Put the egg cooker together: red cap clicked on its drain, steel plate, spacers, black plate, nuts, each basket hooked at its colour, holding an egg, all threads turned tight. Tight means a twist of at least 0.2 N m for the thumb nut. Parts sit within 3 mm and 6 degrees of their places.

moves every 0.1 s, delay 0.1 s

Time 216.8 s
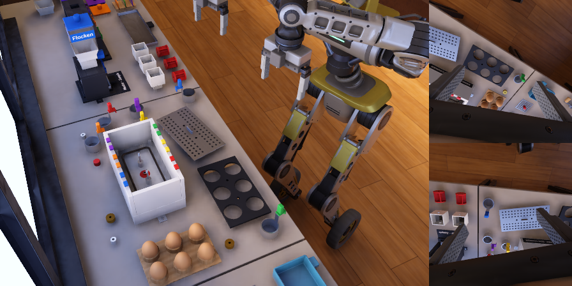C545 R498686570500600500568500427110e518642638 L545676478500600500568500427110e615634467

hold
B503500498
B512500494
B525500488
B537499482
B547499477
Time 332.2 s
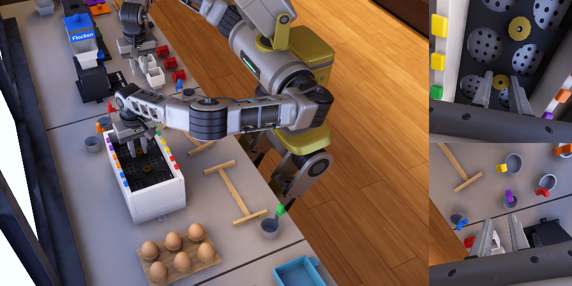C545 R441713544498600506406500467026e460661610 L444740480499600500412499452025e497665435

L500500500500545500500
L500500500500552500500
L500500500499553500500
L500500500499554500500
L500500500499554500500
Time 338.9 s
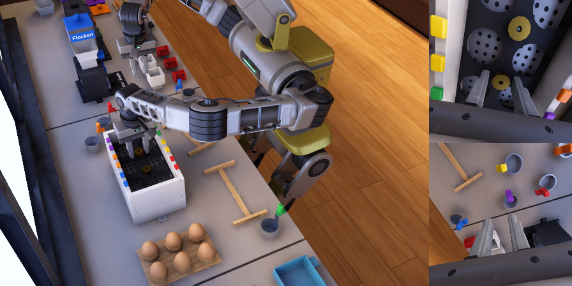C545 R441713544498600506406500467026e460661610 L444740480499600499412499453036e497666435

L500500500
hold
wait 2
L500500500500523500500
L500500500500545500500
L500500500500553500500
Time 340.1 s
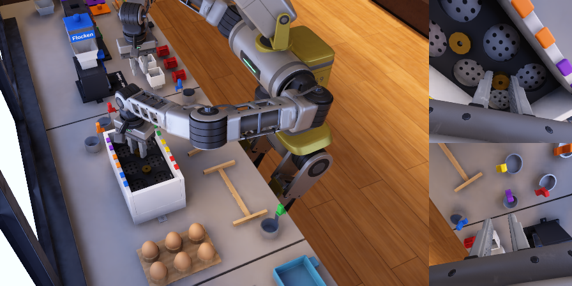C545 R441713544498600506406500467026e460661610 L444740479499600500420499560026e497670433

L500500500499553500500
L500500500499553500500
L500500500499554500500
L500500500499554500500
L500500500499553500500
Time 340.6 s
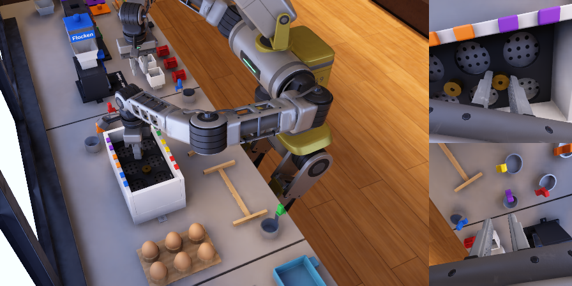C545 R441713544498600506406500467026e460661610 L444740480499600500508500600026e497673432

L500500500499553500500
L500500500499554500500
L500500500499554500500e499498502
L500500500499553500500
L500500500499553500500
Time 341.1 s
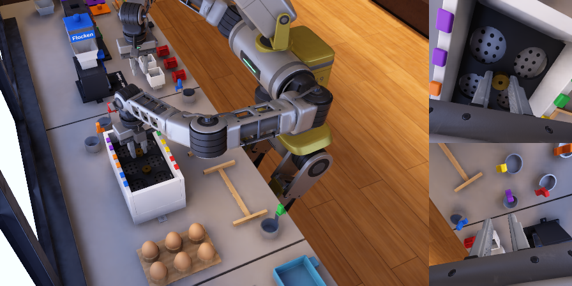C545 R441713544498600506406500467026e460661610 L444740480500600501589500546026e497675432

L500500500499554500500
L500500500499554500500
L500500500499553500500
L500500500500553500500
L500500500500554500500
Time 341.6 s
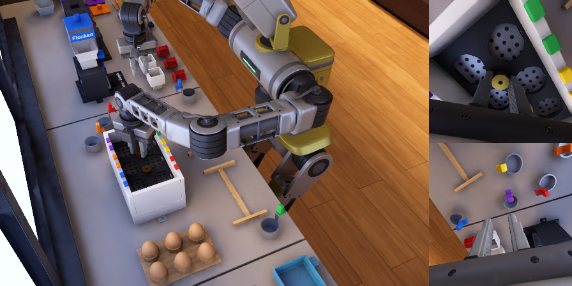C545 R441713544498600506406500467026e460661610 L444740480500600500587500450026e497676432

L500500500500554500500
L500500500499553500500
L500500500499553500500
L500500500499554500500
L500500500499551500500
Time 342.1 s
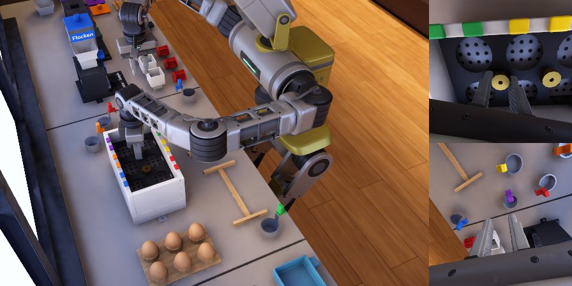C545 R441713544498600506406500467026e460661610 L444740480500600500504500400026e497678432

L500500500499538500500
L500500500499523500510
L500500500499511500500
hold
hold
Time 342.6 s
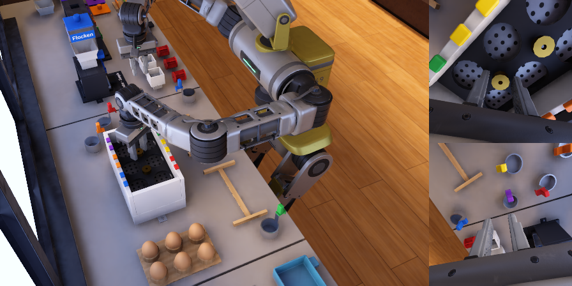C545 R441713544498600506406500467026e460661610 L444740480500600500446500416036e497679432

hold
hold
L500500500500477500500
L500500500500454500500
L500500500501446501500e500494500
L500500500501446501500
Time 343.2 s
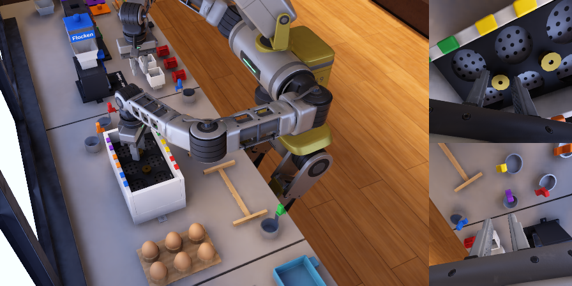C545 R441713544498600506406500467026e460661610 L444741480500600499487499401036e497678432

L500500500500445500500
L500500500500445500500
L500500500501446500500
L500500500501446500500
L500500500500445500500
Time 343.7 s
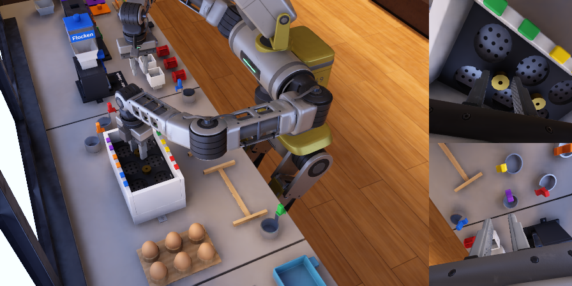C545 R441713544498600506406500467026e460662610 L444741480500600500578500438036e497676432

L500500500500445501500
L500500500500445501500
L499500500501446500500
L499500500501446500500
L500500500500445500500e500495501
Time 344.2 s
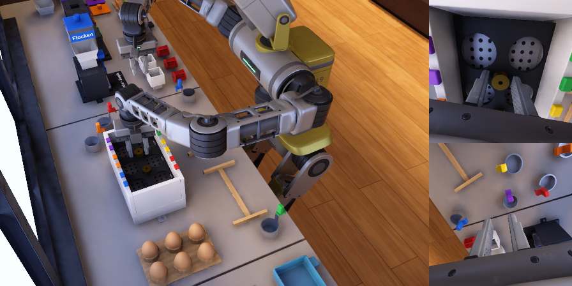C545 R441713544498600506406500467026e460662610 L444741480500600500594500535036e497676432

L501500500500445500500
L500500500500446500500
L500500500500446500500
L500500500500445501500
L500500500500445501500e501492501
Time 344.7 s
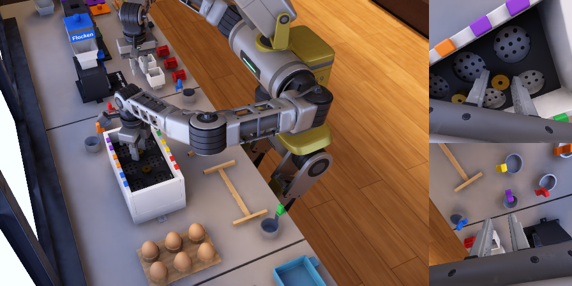C545 R441713544498600506406500467026e460661610 L444741480500600499518501598036e497674433

L500499500501446500500
L500499500501446500500
L500500500500445500500
L500501500500445500500
L500500500500446500500
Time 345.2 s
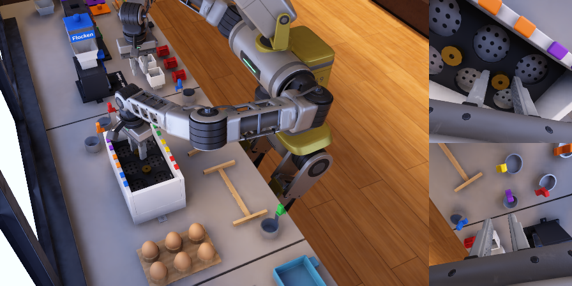C545 R441713544498600506406500467026e460661610 L444740480499600500425500566036e497670433

L500500500500446500500
L500500500500445500500
L500500500500445500500
L500500500500449501500
L500500500500469501500
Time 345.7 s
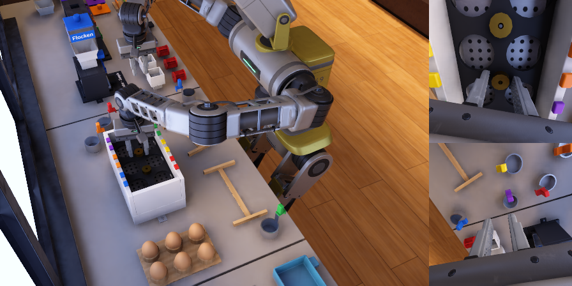C545 R441713544498600506406500467026e460661610 L444741480500600499404499470036e497668435

L500500500501489500500
hold
L500500500500500500464
hold
hold
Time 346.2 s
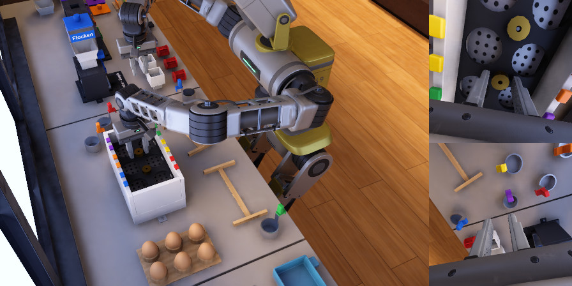C545 R441713544498600506406500467026e460661610 L444741480499600500412499453025e497667435

hold
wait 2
L500500500500523500500
L500500500500545500500
L500500500499553500500
L500500500499553500500
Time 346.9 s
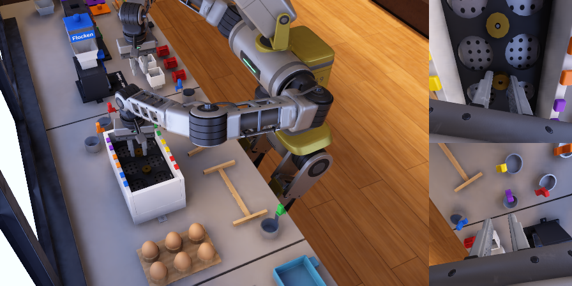C545 R441713544498600506406500467026e460661610 L444741480499600500400499494025e497668434

L500500500500553499500
L500500500500553499500
L500500500499554500500
L500500500499554500500e500501500
L500500500499553500500
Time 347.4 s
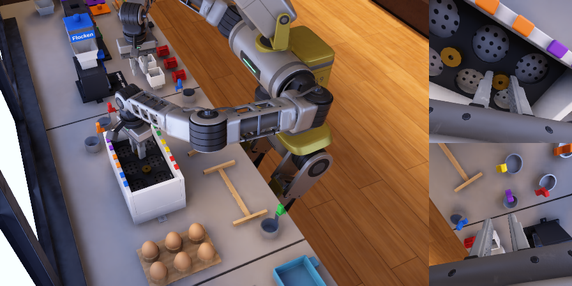C545 R441713544498600506406500467026e460661610 L444741480499600500442500582025e497672433

L500500500499553500500
L500500500500554500500
L500500500499554500500
L500500500499553500500
L500500500499553500500
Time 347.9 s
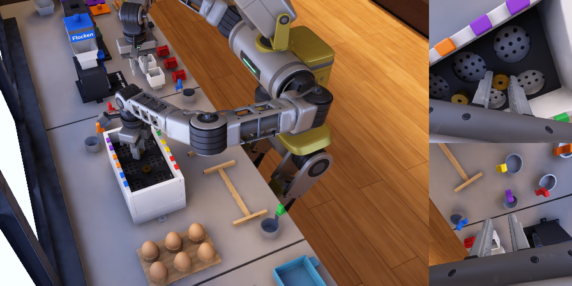C545 R441713544498600506406500467026e460661610 L444741479499600500538500593025e497673432

L500500500499554500500
L500500500499554500500
L500500500500553500500
L500500500500553500500
L500500500499554500500
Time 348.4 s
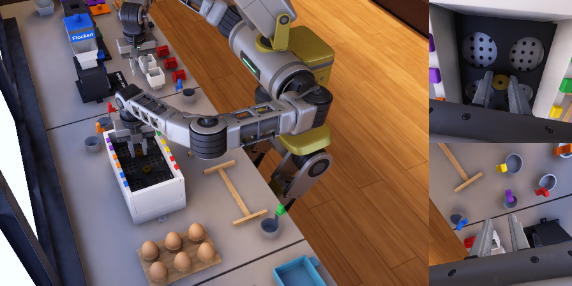C545 R441713544498600506406500467026e460661610 L444741479499600500598501518025e497676432

L500500500499554500500
L500500500500553499500
L500500500500553499500
L500500500499554500500e500500500
L500500500499554500500
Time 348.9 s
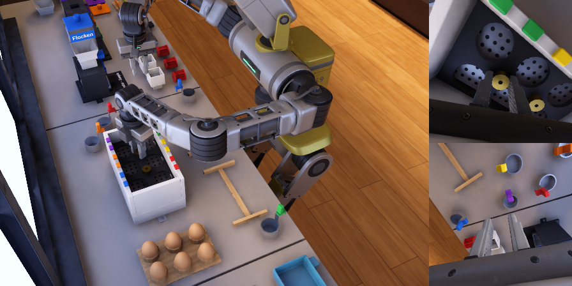C545 R441713544498600506406500467026e460661610 L444741479499600500567500426025e497677432

L500500500499553500500
L500500500499553500500
L500500500499554500500
L500500500499551499500
L500500500499538500500
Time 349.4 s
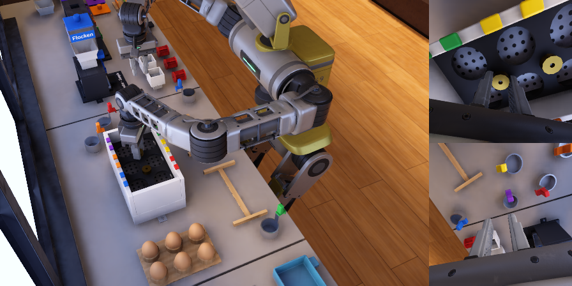C545 R441713544498600506406500467026e460661610 L444741480499600500474500403025e497678431

L500500500500523500511
L500500500500511500500
hold
hold
hold
hold
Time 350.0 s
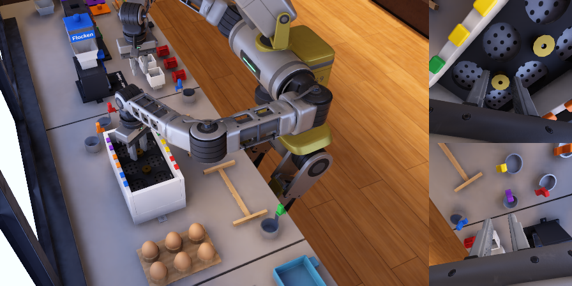C545 R441713544498600506406500467026e460661610 L444741480500600500446500416036e497679432

L500500500500478500500
L500500500500456500500
L500500500500448500500
L500500500500448500500e500495501
L500500500500448501500
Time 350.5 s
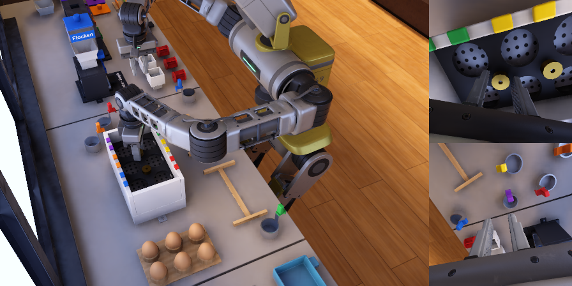C545 R441713544498600506406500467026e460661610 L444741480500600499505499400036e497678432

L500499500501448501500
L500500500501448500500
L500500500500448500500
L500500500500448500500
L500500500501448500500
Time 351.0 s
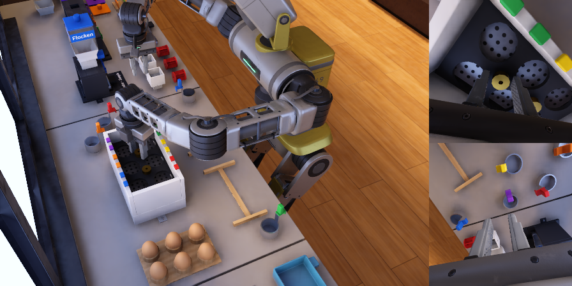C545 R441713544498600506406500467026e460661610 L444741480499600499586500448036e497677432

L500500499501448500500
L500500500500448500500
L500500500500448501500e500493501
L500500500500448501500
L500500500500448500500
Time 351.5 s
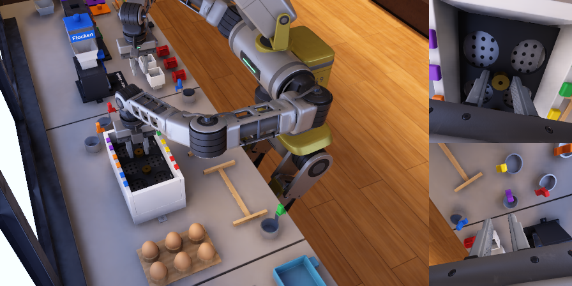C545 R441713544498600506406500467026e460662610 L444741479499600499591501542036e497675432

L500500500501448500500
L500499500500448500500
L500500500500448500500
L500500500500448500500
L500500500500448501500
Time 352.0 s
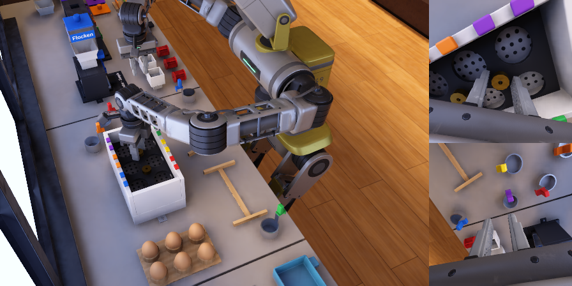C545 R441713544498600506406500467026e460662610 L444741480500600500515500599036e497673433

L500500500500448501500
L500500500501448500500
L500500500501448500500
L500500500500452500500
L500500500500470500500e500494502
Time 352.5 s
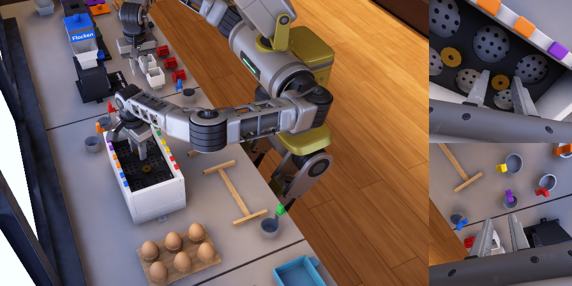C545 R441713544498600506406500467026e460662610 L444741479499600500427500568036e497672433

L500500500500489500500
hold
L500500501500500500464
hold
hold
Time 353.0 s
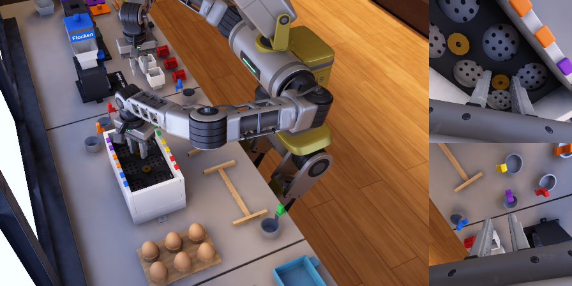C545 R441713544498600506406500467026e460662610 L444741480499600499415500553025e497670434

hold
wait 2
L500500500500521500500
L500500500500542500500
L500500500500549500500
L500500500500549500500
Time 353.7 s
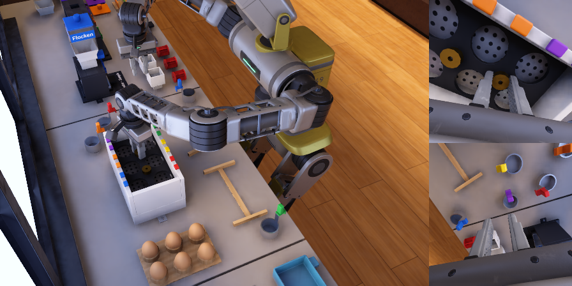C545 R441713544498600506406500467026e460662610 L444741480499600500443500582025e497671433

L500500500499550500500
L500500500499550500500
L500500500499550500500
L500500500499549500500
L500500500499549500500
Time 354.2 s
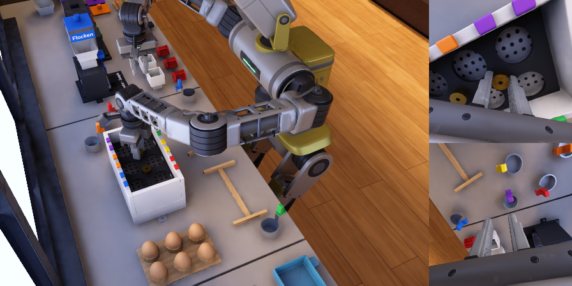C545 R441713544498600506406500467026e460662610 L444741480499600500533500595025e497674432

L500500500499548500500
L500500500500539500500
L500500500500528500500
L500500500500523500500
L500500500500522500500
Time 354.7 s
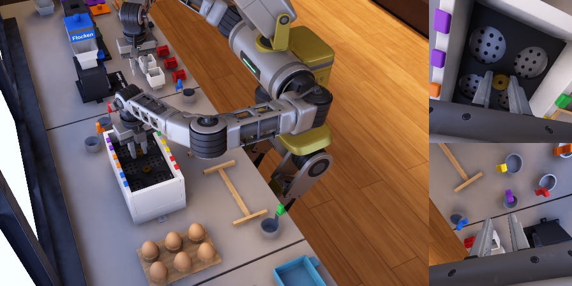C545 R441713544498600506406500467026e460662610 L444741479499600500587501550025e497675432

L500500500499522500500
L500500500499522500500
L500500500500522500500
L500500500500522500500
L500500500500522500500
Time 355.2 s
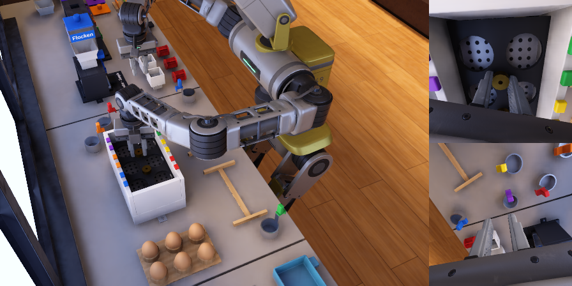C545 R441713544498600506406500467026e460662610 L444741479499600500599501510025e497676432

L500500500500522500500
L500500500500523500500
L500500500500523500500
L500500500500523500500
L500500500500496500500
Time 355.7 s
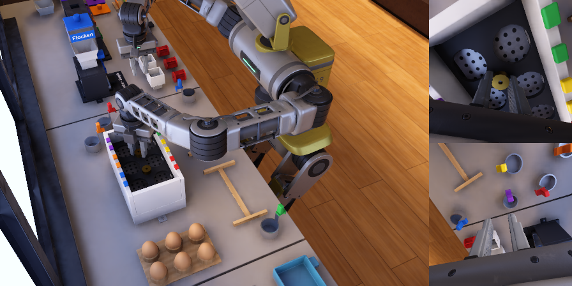C545 R441713544498600506406500467026e460662610 L444741479499600500595501470025e497677432

hold
L500500500500494500500
hold
hold
L500500500500503500500
L500500500500508500500
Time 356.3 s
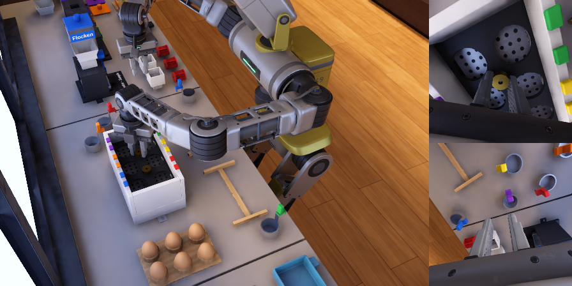C545 R441713544498600506406500467026e460662610 L444741479499600500597500477024e497677432

L500500500500511500500
L500500500500512500500
hold
hold
L500500500500503500500
